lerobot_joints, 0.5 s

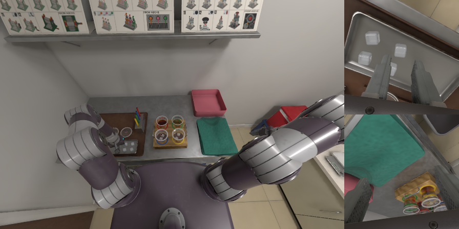R joints 66 21 27 96 23 51 -141, 262 -471 307, 19 31 -93, -85 53 1, 94. L joints 32 37 56 77 -1 10 -16, 342 366 88, 0 1 -100, -27 96 0, 32. Torso joints 903. Base. Camera 15 -4 930, 59 -2 -81, -4 -100 0
{"right_j1.pos": 65.6, "right_j2.pos": 21.3, "right_j3.pos": 26.6, "right_j4.pos": 96.2, "right_j5.pos": 22.7, "right_j6.pos": 50.7, "right_j7.pos": -140.6, "right_grip.pos": 100, "left_j1.pos": 32.2, "left_j2.pos": 36.5, "left_j3.pos": 56.3, "left_j4.pos": 77.3, "left_j5.pos": -0.9, "left_j6.pos": 9.6, "left_j7.pos": -15.9, "left_grip.pos": 34, "t1.pos": 903.4, "forward.pos": 0.0, "left.pos": 0.0, "turn_left.pos": 0.0}

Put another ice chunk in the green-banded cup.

{"right_j1.pos": 65.6, "right_j2.pos": 21.3, "right_j3.pos": 26.6, "right_j4.pos": 96.2, "right_j5.pos": 22.7, "right_j6.pos": 50.7, "right_j7.pos": -140.6, "right_grip.pos": 100, "left_j1.pos": 31.9, "left_j2.pos": 39.7, "left_j3.pos": 55.6, "left_j4.pos": 74.8, "left_j5.pos": -0.7, "left_j6.pos": 9.8, "left_j7.pos": -18.0, "left_grip.pos": 34, "t1.pos": 903.4, "forward.pos": 0.0, "left.pos": 0.0, "turn_left.pos": 0.0}
